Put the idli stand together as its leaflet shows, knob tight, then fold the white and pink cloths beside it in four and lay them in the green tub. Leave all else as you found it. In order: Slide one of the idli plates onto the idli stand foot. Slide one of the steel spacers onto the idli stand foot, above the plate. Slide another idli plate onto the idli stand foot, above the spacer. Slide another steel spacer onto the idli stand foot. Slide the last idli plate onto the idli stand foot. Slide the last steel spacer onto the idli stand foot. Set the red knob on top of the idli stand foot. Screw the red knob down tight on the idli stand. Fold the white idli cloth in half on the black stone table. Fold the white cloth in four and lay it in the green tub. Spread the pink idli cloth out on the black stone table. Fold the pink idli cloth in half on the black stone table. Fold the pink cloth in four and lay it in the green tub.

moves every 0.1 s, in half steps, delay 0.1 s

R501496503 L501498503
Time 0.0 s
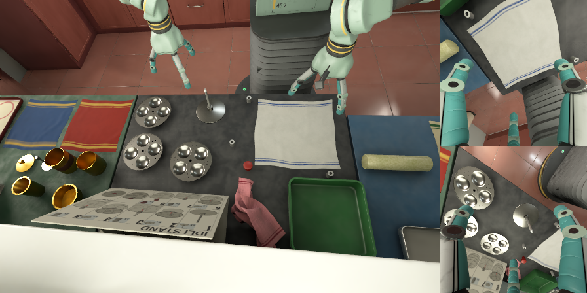C563 R451634389500600500600500495142t500418647i571541647m429541647e419598447 L560639359500600500400500505142t500582647i571459647m429459647e622582393

R501492503 L501492503
R501478503e502482494 L501478503e496484499
R504458501e502462494 L504458501e496464499
R504440501e502446494 L504442501e496448499
R503438503e502442494 L503438503e496444499
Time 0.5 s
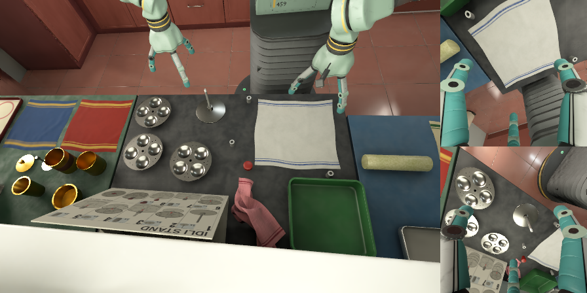C563 R451631389500600500600500495142t500418647i571541647m429541647e419596447 L560637359500600500400500505142t500582647i571459647m429459647e622580393

R501446503e501446496 L503446503e497450497
R501460503e501460496 L501462503e497464497
hold
hold
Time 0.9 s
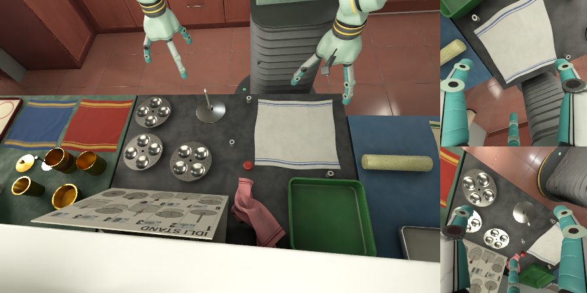C563 R451622389500600500600500495142t500418647i571541647m429541647e419586447 L560627360500600500400500505142t500582647i571459647m429459647e622570393

hold
hold
hold
hold
B501495500
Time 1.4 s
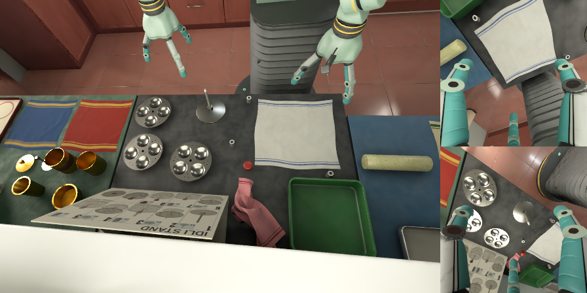C563 R451621389500600500600500495142t500418647i571541647m429541647e419586447 L560627359500600500400500505142t500582647i571459647m429459647e622570393

B504485499
B507473497
B510462496
B512452495
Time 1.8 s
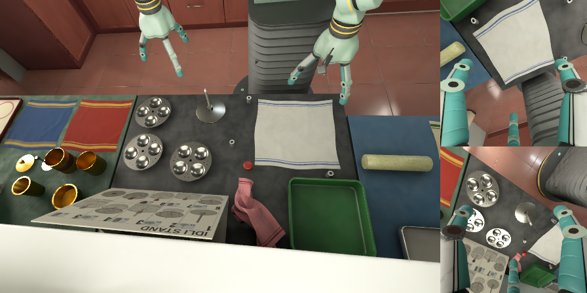C563 R447620388500600500600500495142t500418647i571541647m429541647e414586446 L556627359499600500400499505142t500582647i571459647m429459647e616570391

B514444495
B515439494
B515438494
B515438494
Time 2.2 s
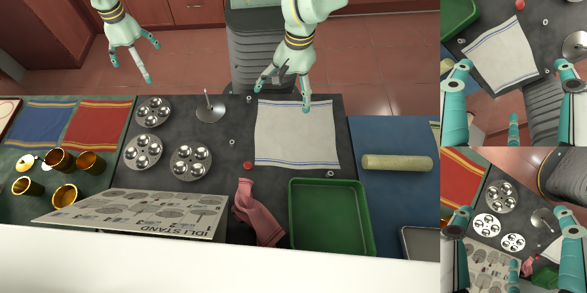C563 R422621385500600500600500493142t500418647i571541647m429541647e391586444 L530627354500600500400500507142t500582647i571459647m429459647e593570386

B514441495
R506496502 B513445495
B512453495
B510462496
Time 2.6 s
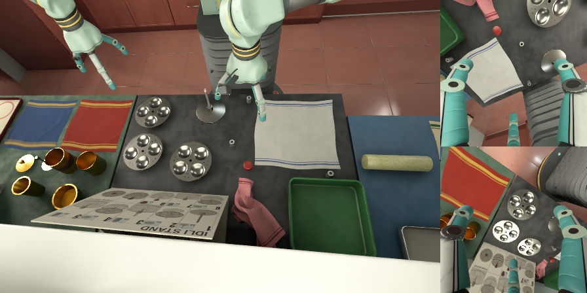C563 R396622383501600500600499492142t500418647i571541647m429541647e366586442 L503627350500600500400500509142t500582647i571459647m429459647e567570381

B507474498
B503485499
hold
hold
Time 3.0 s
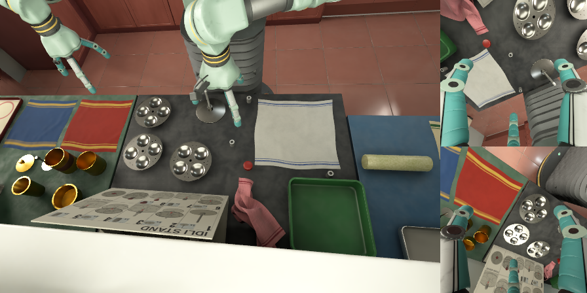C563 R382622382501600500600499491142t500418647i571541647m429541647e354585441 L489627348501600500400501509142t500582647i571459647m429459647e555570379

hold
hold
hold
hold
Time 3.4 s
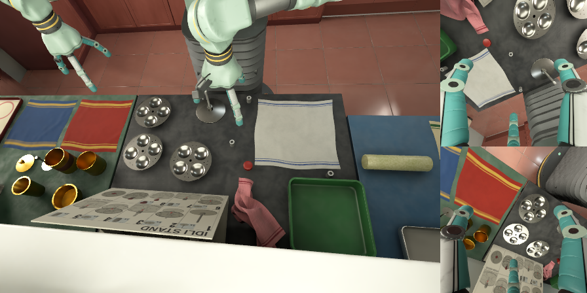C563 R384621382500600500600500491142t500418647i571541647m429541647e354586441 L491627348500600500400500509142t500582647i571459647m429459647e554570379

hold
hold
hold
hold
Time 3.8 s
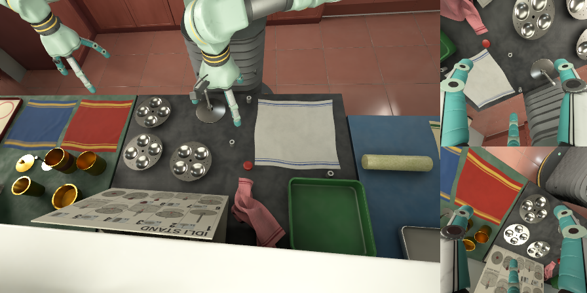C563 R383621382500600500600500491142t500418647i571541647m429541647e353586442 L490627348500600500400500509142t500582647i571459647m429459647e554570379

hold
hold
Rt500498499i502501499m498501499
Rt500491495i508505495m492505495
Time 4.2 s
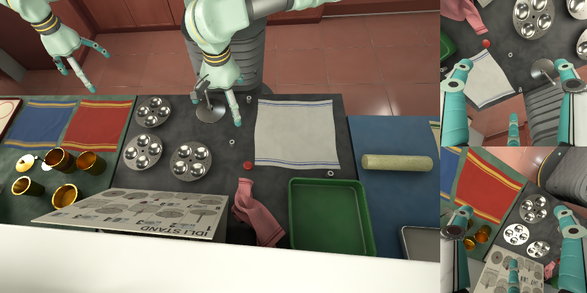C563 R383621382500600500600500491142t500418647i571541647m429541647e353586441 L490627348500600500400500509142t500582647i571459647m429459647e554570379

Rt500482488i517510489m483510489
Rt500478484i521512485m479512485
Rt500482485i517510486m483510486
Rt500490491
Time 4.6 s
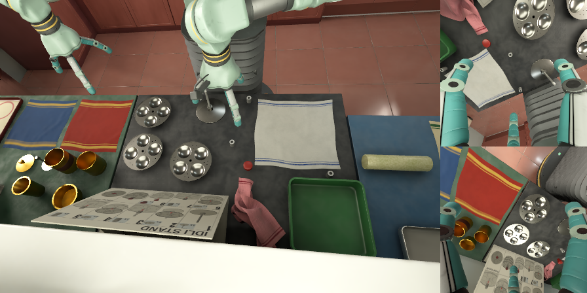C563 R383621382500600500600500491142t500401635i586550637m414550637e353586441 L490627348500600500400500509142t500582647i571459647m429459647e554570379

hold
Rt500499499
hold
R509508503500486500500t500508507i492495506m508495506 L508500501t500492500i493504500m507504500
R520526505500462500500t500512510i489493508m511493508 L517504500497498501500t500488500i489506500m511506500
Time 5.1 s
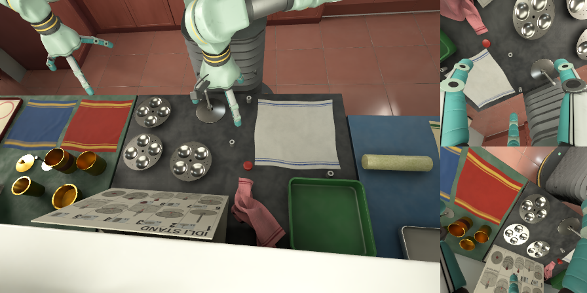C563 R383621382500600500600500491142t500391627i595555629m405555629e353586441 L490627348500600500400500509142t500582647i571459647m429459647e554570379

R530546504500434500500t500512509i489493508m511493508 L531510496497494501500t500489500i490506500m510506500
R537558504500416500500t500504502i496498503m504498503 L543514492495492502500t500492500i491505500m509505500
R540564506500408500500t500515507i481489509m519489509 L556518490495490502500t500494500i490506500m510506500
R542568506500406500500t500501501i495498503m505498503 L566524487492488504500t500495500i490506500m510506500
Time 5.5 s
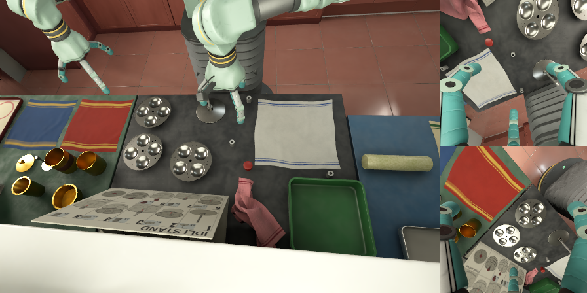C563 R387628382500600500598500521142t500404637i584548637m416548637e353588441 L494628347500600499400500507120t500568647i559466647m441466647e558571379

R542568506500406500500t500512505i480489508m520489508 L575526486490486503500t500494500i491505500m509505500
R542570506500404500500t500500502i503502500m497502500 L580530484490486503500t500493500i490506500m510506500
R542568506500404500500t500495499i509505496m491505496 L583530482490484503500t500492500i490506500m510506500
R542568506500404500500t500492497 L584532483490484503500t500492500i490506500m510506500
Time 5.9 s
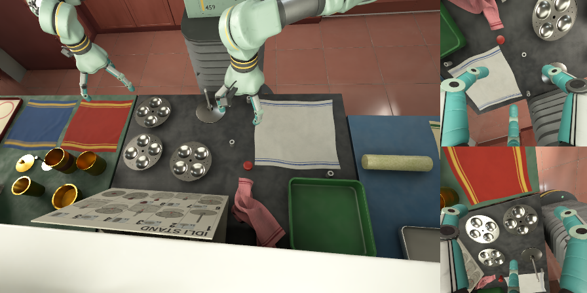C563 R393640383500600500572500570142t500413642i570540645m430540645e353592439 L505633344498600494400498500096t500561647i547473647m453473647e570574380

R542568506498406499500t500495497 L584530483490484505500t500491500i490506500m510506500
R542568506498406499500 L584530483490486505500t500491500i490506500m510506500
R540570506500404500500 L584530483490484505500t500492500i489506500m511506500
R540570506500404500500 L584532483490484503500t500489500i489506500m511506500
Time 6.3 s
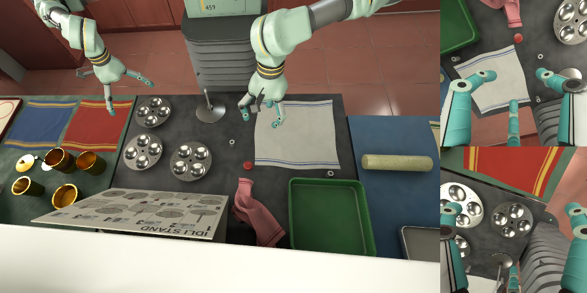C563 R400652384500600500523500597142t500405639i582547639m418547639e354596436 L519639341496599488401495490070t500549647i535480647m465480647e583579384

R537570504500404500500e513518470 L584532483490484503500t500488500i489506500m511506500
R534572506501406498500e511514474 L583532482490486503500t500487500i495503500m505503500
R530568504501410498500e511518474 L583530482489484502500t500487499i496502499m504502499
R526562505500418500500e511520476 L583532482489484502500t500496499i497502499m503502499
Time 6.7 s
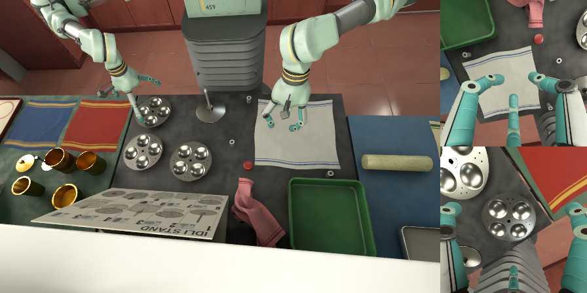C563 R407665384499600500467500594142t500405639i582547639m418547639e355599432 L533644337496598482402492482042t500535647i523487647m477487647e594584388

R520546505500438500500e509518480 L583530482490484503500t500492497i487508495m513508495
R511526504498464499500 L583530482490484503500t500497500i499500500m501500500
L583530482490484503500t500497501
L584532483489484502500t500498501
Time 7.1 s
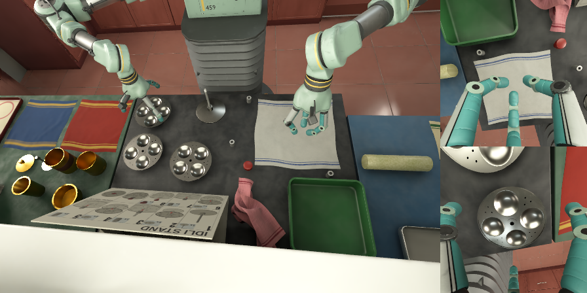C563 R410674385500600500433500574142t500405639i582547639m418547639e357602429 L547650334496597476404489473025t500526645i515491645m485491645e603589394

R499498502500500500500 L581532482490486505500t500492497i490506495m510506495
L577532480490486505500t500499500i501500500m499500500
L567532477490486503500
L554532472491488501500
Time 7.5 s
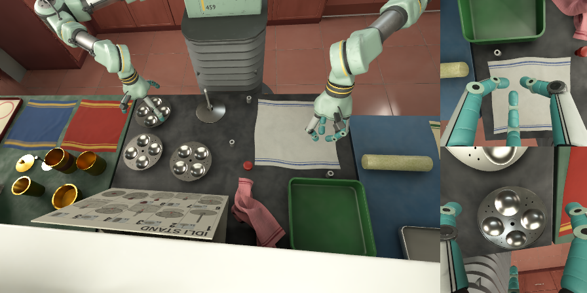C563 R410674385500600500432500573142t500405639i582547639m418547639e357602429 L561656330496595470407485466020t500521645i514491644m486491644e611594400

L538532469494492500500
L523532464497496501500
L511530462
L504530459
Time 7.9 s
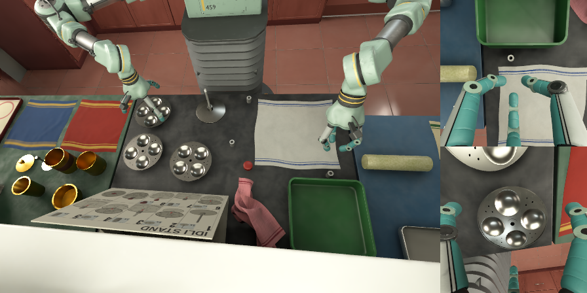C563 R410674385500600500432500573142t500405639i582547639m418547639e357602429 L569662325497594466409483461031t500524646i520488646m480488646e613598401

L499528460
L497528461
L497524465
L497520471498500499500
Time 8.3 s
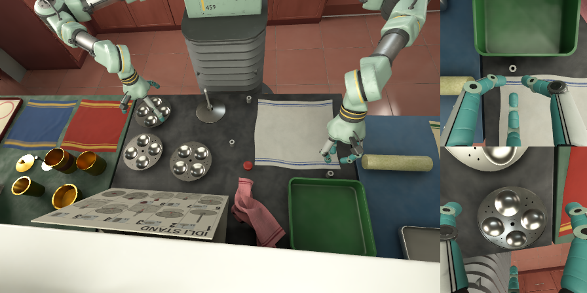C563 R410674385500600500432500573142t500405639i582547639m418547639e357602429 L569667318497594466410483461031t500524646i520488646m480488646e609601397

L498512480
hold
hold
L499498502
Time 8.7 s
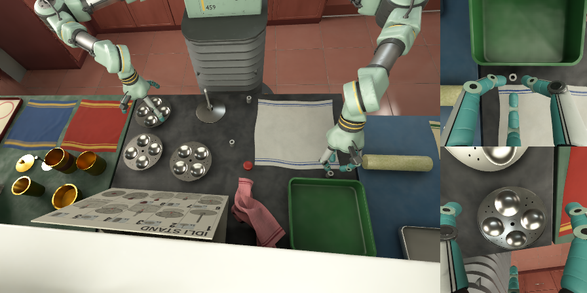C563 R410674385500600500432500573142t500405639i582547639m418547639e357602429 L569670313497594466410483461031t500524646i520488646m480488646e606603394

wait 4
R501496503 L501494504
hold
hold
hold
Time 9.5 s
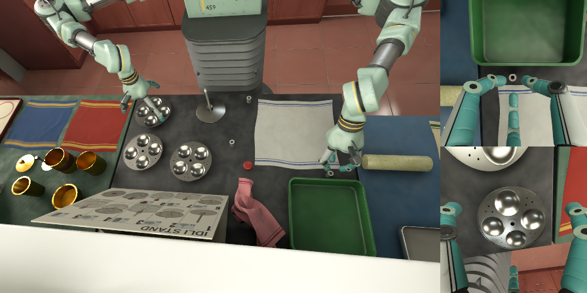C563 R410674385500600500432500573142t500405639i582547639m418547639e357602429 L569670313497594466410483461031t500524646i520488646m480488646e606603394

hold
R501510503 L499514496
R502524501 L501530490
R502536501 L501546485
R503536499 L502546488
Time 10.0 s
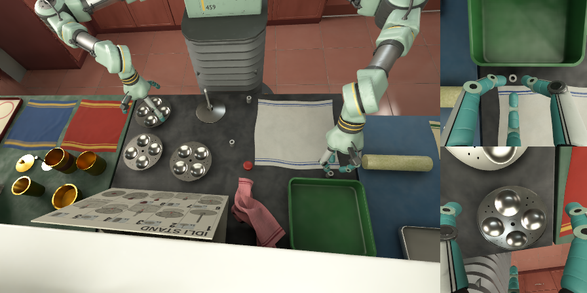C563 R411676385500600500432500573142t500405639i582547639m418547639e357603428 L569672313497594466410483461031t500524646i520488646m480488646e605604394

R502534501 L500544494
R501528503 L500538500
R501520504 L499524502
hold
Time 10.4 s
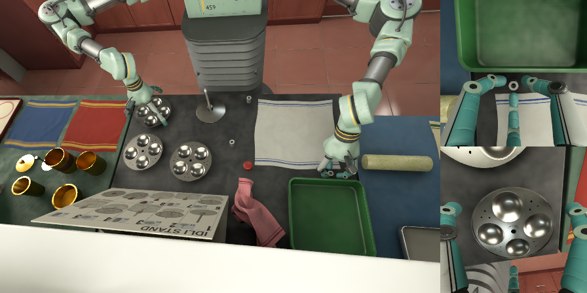C563 R411682385500600500432500573142t500405639i582547639m418547639e358606427 L569680311497594466410483461031t500524646i520488646m480488646e603609392

hold
hold
hold
Rt500510506i492495506m508495506 Lt500496500i497502500m503502500
Rt500514508i489493508m511493508
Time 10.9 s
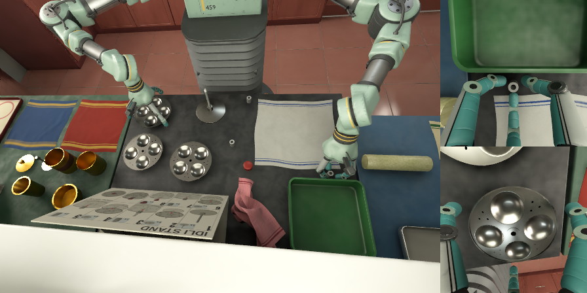C563 R411684385500600500432500573142t500405639i582547639m418547639e358607427 L569682311497594466410483461031t500524646i520488646m480488646e603610392

Ri489493506m511493506 Lt500496500i497502500m503502500
Rt500508503i488493503m512493503 Lt500496500i497502500m503502500
Rt500502500i493496501m507496501 Lt500496500i497502500m503502500
Rt500498499i495497503m505498503 Lt500496500i496502500m504502500
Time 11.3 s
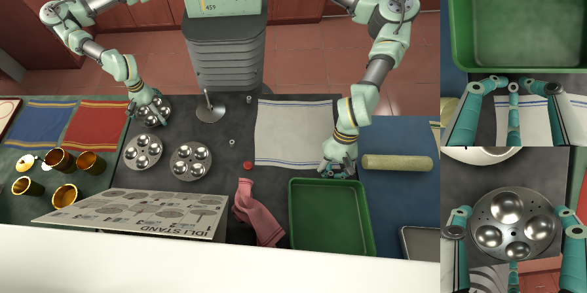C563 R411684385500600500432500573142t500418646i570540645m430540645e358607427 L569682311497594466410483461021t500518646i516491646m484491646e603610392

Rt500505501i488493505m512494505 Lt500496500
Rt500510503i482490506m517491506 Lt500496500i496502500m504502500
Lt500498499i497501499m503501499
Rt500510503i483491505 Lt500494497i491505495m508505495
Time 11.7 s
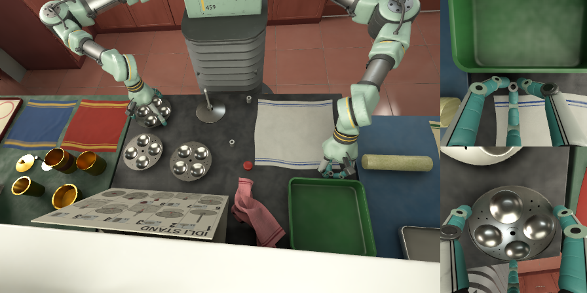C563 R411683385500600500432500573142t500417645i570539647m431539647e358607427 L569682311497594466410483461015t500515647i514492647m486492647e603610392

Ri484491505 Lt500489494i485509491m514509491
Rm515492504 Lt500488494i485509491m515509491
hold
hold
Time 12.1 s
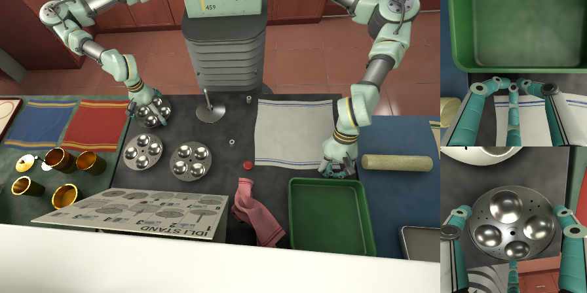C563 R411683385500600500432500573142t500417645i570539647m431539647e358607427 L569682311497594466410483461012t500514646i513493646m488493646e603610392

R502476501500490500500 L500476500509516499500
R506450502500480500500 L501452503516532497500
R513420500500466500500 L503430516518550496500
R521404501500458500500 L504422535516560497500
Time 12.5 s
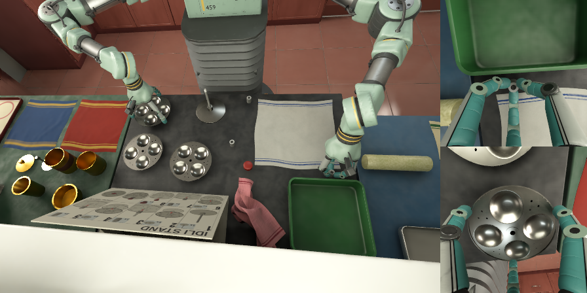C563 R411679385500600500427500568142t500417645i570539647m431539647e358605427 L569678311495596471406486470012t500514646i513493646m488493646e602608391

R539392499500450500500t500511504i485491505m514492505 L505420559510568497500
R558386499500446500500 L500422572505572498500
R577388499500442500500 L487430578501574498500
R587398499500440500500 L468438578500574500500
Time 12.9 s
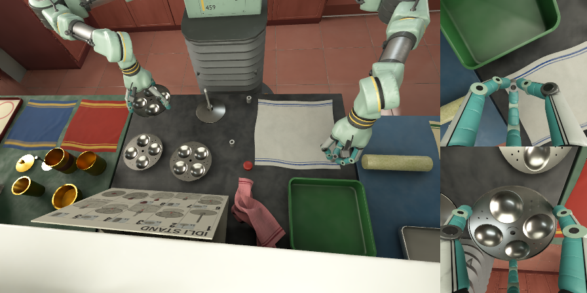C563 R418662384500600500410500544142t500417646i570539647m431539647e360596425 L569665320487597480401489508012t500514646i513493646m488493646e606600395

R596420498500440500500e564438433 L446448570500574500500
R599442497500444500500e571446432 L426454565502574501500
R590466498500456500500e567466437 L413460561502574501500
R570484499501468498500t500512503i486490504m513491504e553482451 L405462558502574501500
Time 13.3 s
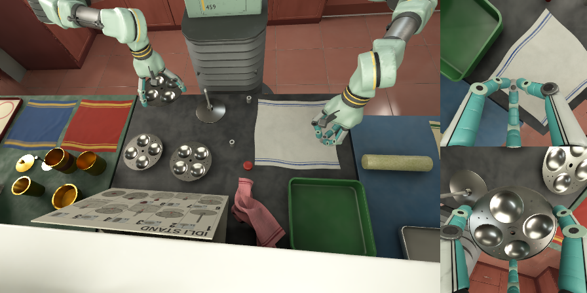C563 R434649384499600500401500511142t500417646i570539647m431539648e369585414 L560657332480597487413489549012t500514646i513493646m488493646e610595399

R542494500501482498500e532496469 L403462559500574500500
L403460559500574500500
L405460558500574500500
L409462555500570500500
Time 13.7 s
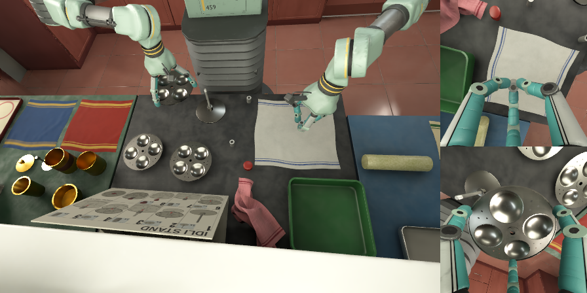C563 R442648383500600500400500500142t500417645i570539647m431538648e376583408 L544651342477597497442489581012t500514646i513493646m488493646e606591396

L422468547500560500500
L440476538500546500500
L466486524502528501500
R501496503
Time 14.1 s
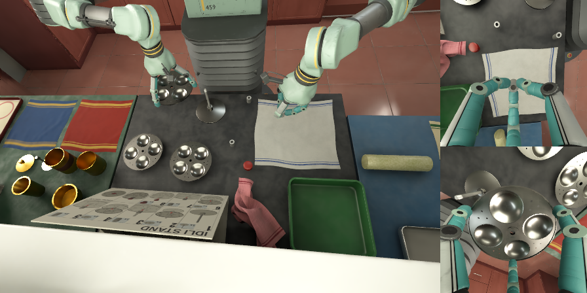C563 R442648383500600500400500500142t500417645i570539647m431538648e376583408 L531646349477597505473489595012t500514646i513493646m488493646e600587392

hold
L499496502
Rt500513504i487490505m512492504 Lt500489494i486510491m513508492
R503498503
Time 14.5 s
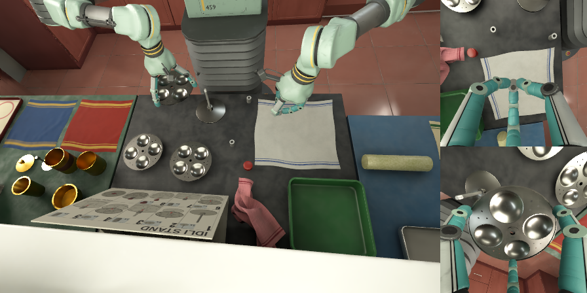C563 R442648383500600500400500500142t500417645i570539647m431538648e376583408 L530645350477597507476488596012t500514646i513493646m488493646e599586391

R520498503
R541498504
R563498501
R576500501
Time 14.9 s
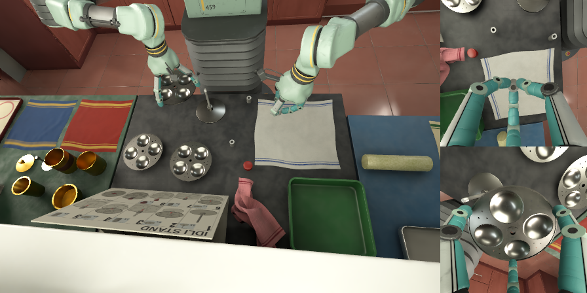C563 R446648383500600500400500500142t500417645i570539647m431538648e378583406 L530645350477597507476488596012t500514646i513493646m488493646e598586391

R582500501
R584500502
R582500503
R577502504500498500500t500514504i487489504
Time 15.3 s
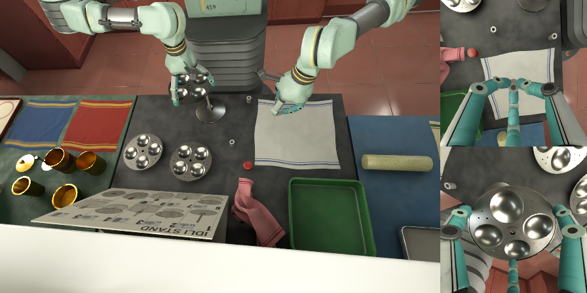C563 R460648383500600500400500500142t500417645i570539647m431538648e390583398 L530645350477597507476488596012t500514646i513493646m488493646e598586391

R561510502
R540518501
R518516502 L499498502
Rm511493503
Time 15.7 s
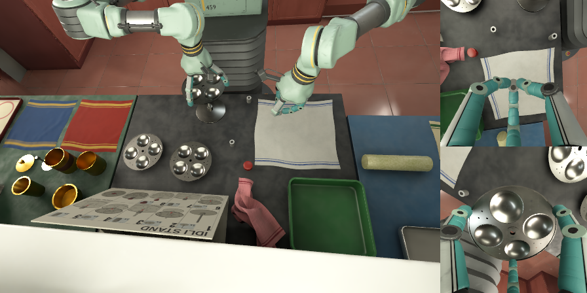C563 R470650383500600500400500499142t500417645i570538647m431538648e400584392 L530646350477597507476488596012t500514646i513493646m488493646e598586391

hold
R499498504
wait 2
R499504502498502499500
R497510501
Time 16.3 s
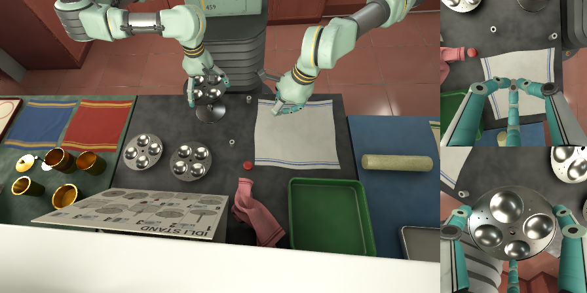C563 R470651383500600500400500500142t500417645i570538647m431538647e401585391 L530646350477597507476488596012t500514646i513493646m488493646e599586391

R497514501
R497512501
R499508502
Ri488490504m510492504
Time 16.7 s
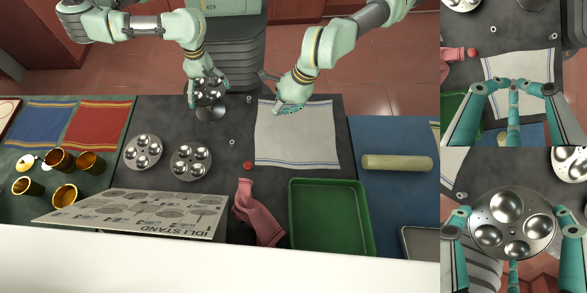C563 R470654383500600499400500500142t500417645i570538647m431538647e401586391 L530646350477597507476488596012t500514646i513493646m488493646e599586391

hold
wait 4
R497496503
hold
hold
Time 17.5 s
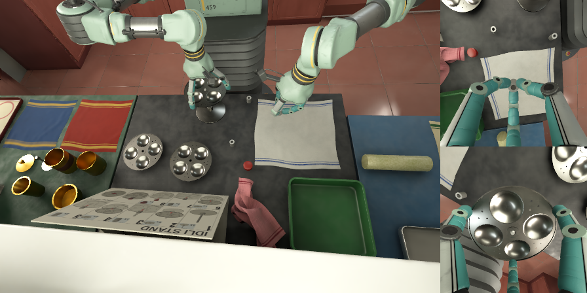C563 R470654383500600499400500500142t500418645i570538647m430538647e401587391 L530646350477597507476488596012t500514646i513493646m488493646e599586391

R499498504
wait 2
R499520502
R499544502 Lm512509492
R499566502
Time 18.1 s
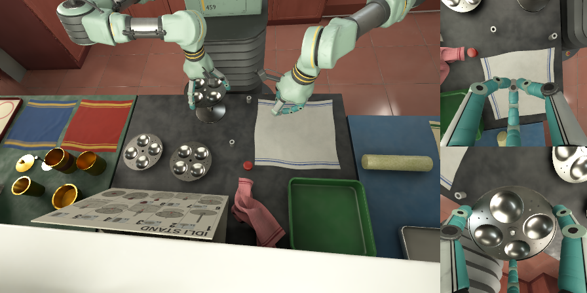C563 R470656383500600499400500500142t500417645i570538647m430538647e401587391 L530646350477597507476488596012t500514646i513493646m488493646e599586391

R497578501
R497578501
R497576503i488491504m510493503
R499562504
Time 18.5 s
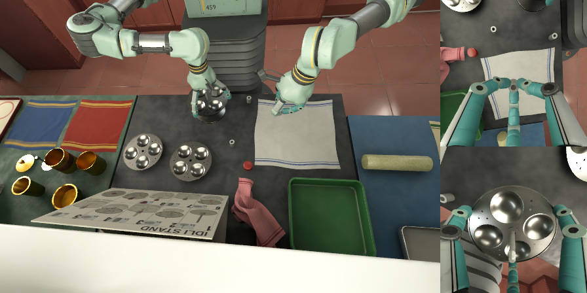C563 R470669383500600500400500500142t500418645i571538647m430538647e401595389 L530646350477597507476488596012t500514646i512493646m487494645e599586391

R499546504
R499524502
hold
R499500502
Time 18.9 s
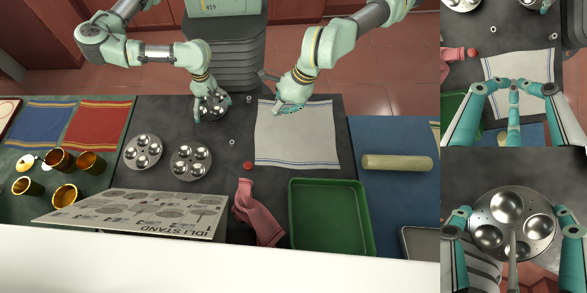C563 R470677383500600500400500500142t500418646i571539647m430538647e402602388 L530646350477597507476488596012t500514646i512493646m487494645e599586391

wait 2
Rt500507502i494495502m505497502
Rt500499500i500500501m500500501
Rt500498500i501501500m499501500
Rt500497500i502501499m498501499
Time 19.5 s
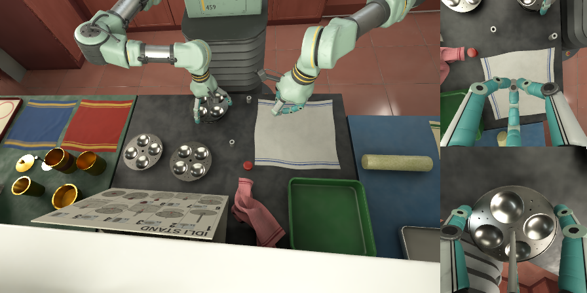C563 R470677383500600500400500500142t500416645i572540647m429539647e402602388 L530646350477597507476488596012t500514646i512493646m487494645e599586391

Rt500497499i503502498m497501498 Lt500488494i487510492m513507493
Rt500493496i507504495m493504495
Ri506505495m493505495
hold
